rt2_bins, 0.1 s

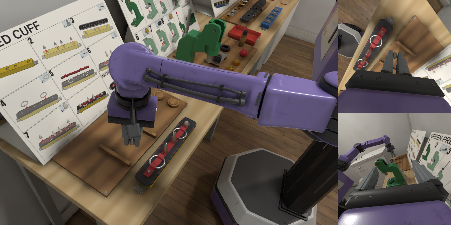R 563 -84 276, 2 100 -7, 98 -3 -22, 94. L 495 529 95, 1 0 -100, 94 35 1, 14. Camera 303 857 574, 23 -67 -71, -91 -41 10

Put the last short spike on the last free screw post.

0 128 128 128 128 128 128 0 119 132 127 128 128 168 255
